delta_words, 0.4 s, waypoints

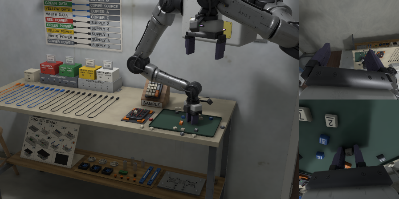R 232 781 1763, 0 100 0, 52 0 -85, 27. L 175 263 1125, 0 100 0, -79 0 62, 94. Base. Camera 800, 0 35 94, 100 -1 0

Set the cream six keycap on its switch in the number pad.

R left 1 close 14 L right 0 B500500500
